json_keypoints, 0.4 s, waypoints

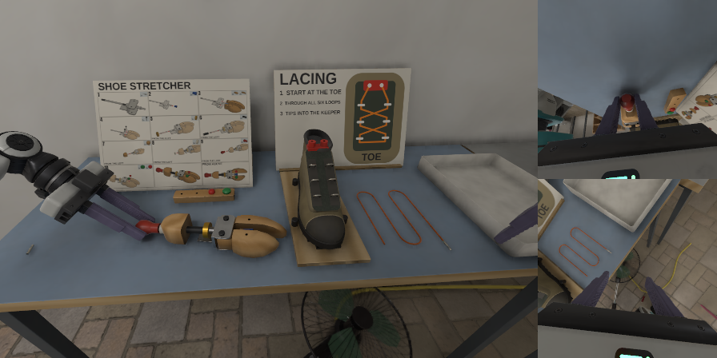R 387 -352 144, 33 -11 -94, -78 -59 -20, 84. L 512 316 25, 1 -70 -71, 100 1 0, 32. Base. Head 4 36. Camera 158 7 426, 81 6 -58, 8 -100 0
{"right": {"points": [347.9, -339.1, 257.0, 427.5, -321.3, 154.8, 346.4, -382.5, 133.8]}, "left": {"points": [510.5, 399.8, 110.5, 538.1, 315.9, 25.2, 485.7, 315.2, 24.9]}, "base": [0.0, 0.0, 0.000], "head": [0.076, 0.620]}

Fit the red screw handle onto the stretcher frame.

{"right": {"points": [348.4, -338.6, 256.7, 428.4, -321.0, 154.9, 347.3, -382.1, 133.5]}, "left": {"points": [510.8, 397.3, 110.9, 522.3, 313.2, 25.5, 501.9, 313.0, 25.4]}}
